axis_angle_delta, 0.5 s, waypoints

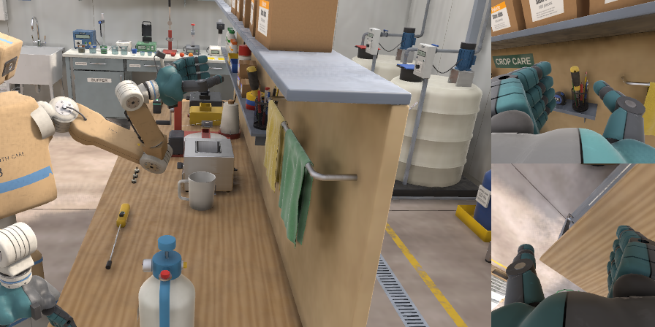R 663 -242 102, 0 0 -100, 0 100 0, 156, tips 0 -96 181, 43 93 184, 14 93 184, -14 93 184, -43 93 184. L 479 522 586, 40 89 19, 91 -41 -3, 81, tips 0 56 181, 43 -51 183, 14 -51 183, -14 -51 183, -43 -51 183. Camera 1513 -585 895, -57 73 -38, 77 63 6

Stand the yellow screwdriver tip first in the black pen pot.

right position: 0.0 0.0 0.0; rotation: 0.61 -0.79 -0.05 0.1
left position: -1.1 -2.0 -0.3; rotation: 0.88 -0.44 0.16 3.4; gripper: 8.0; thumb: 0.0 -0.1 0.0; index: 0.0 -0.1 0.0; middle: 0.0 -0.1 0.0; ring: 0.0 -0.1 0.0; little: 0.0 -0.1 0.0
